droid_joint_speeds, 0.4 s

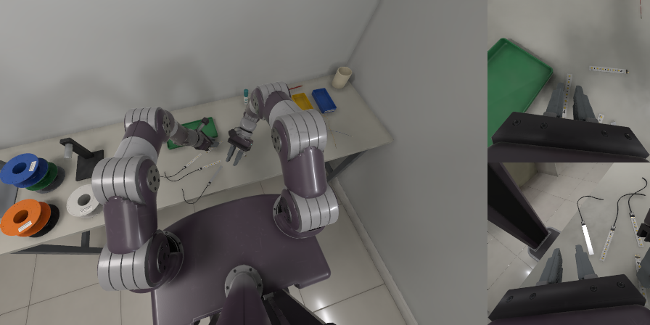R joints 2 52 45 55 -144 -69 -159, 385 -81 84, -49 56 -67, 76 65 0, 28. L joints -13 60 31 67 92 28 40, 531 -27 40, 23 -53 -81, -91 -41 1, 22. Torso joints 755. Camera 3 -19 850, 42 -13 -90, -29 -96 0

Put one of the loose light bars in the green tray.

[0.00, 0.00, 0.00, 0.00, 0.00, 0.00, 0.00, 0.70, -0.01, 0.16, 0.01, -0.15, 0.06, 0.00, -0.07, 0.77, 0.000]
